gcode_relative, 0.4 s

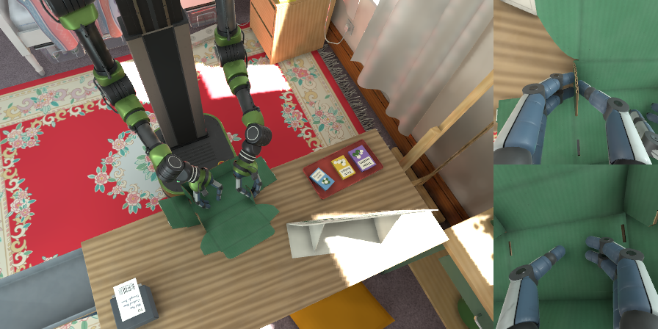R 558 -34 887, 46 14 -88, 9 -99 -12, 29, tips 0 -24 146, 12 23 146, -12 21 146. L 597 107 914, 58 -6 -81, -1 -100 6, 0, tips 0 7 144, 12 -8 147, -12 -7 145. Base. Camera 1025 -110 2198, -38 18 -91, 40 92 1

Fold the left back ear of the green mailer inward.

T1 G91 G1 X0.0 Y0.0 Z0.0 A0.0 B0.0 C0.0 S34.9
T1 M100 (middle) 0.0 2.3 -0.2
T2 G91 G1 X-18.2 Y-1.3 Z-8.0 A2.3 B-9.3 C-1.8 S0.0
T2 M100 (index) 0.0 1.9 -1.5
